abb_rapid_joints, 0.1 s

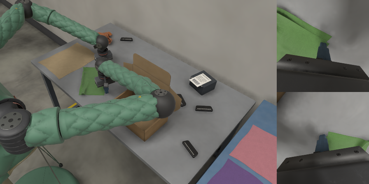R joints 91 35 -105 119 83 -76 15, 629 -47 13, 0 0 -100, -94 35 0, 0. L joints 97 37 -112 103 91 -71 -46, 768 128 15, 0 -1 -100, 94 -35 0, 0. Torso joints 618. Base. Camera 25 -889 1052, 51 48 -72, 69 -72 1
T_ROB_R: MoveAbsJ [91.1,35.3,-105.5,118.8,82.8,-76.4,14.8], vmax, fine, tool0;
T_ROB_R: g_MoveTo 0.0;
T_ROB_L: MoveAbsJ [97.1,36.9,-112.3,102.9,91.2,-70.6,-45.7], vmax, fine, tool0;
T_ROB_L: g_MoveTo 0.0;
Set_torso [618.4];
Set_base [0.0,0.0,0.0];

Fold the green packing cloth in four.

T_ROB_R: MoveAbsJ [91.0,35.3,-105.6,118.7,82.6,-76.4,14.9], vmax, fine, tool0;
T_ROB_L: MoveAbsJ [97.0,37.4,-112.3,102.6,91.2,-70.7,-46.4], vmax, fine, tool0;
T_ROB_L: g_MoveTo 0.3;
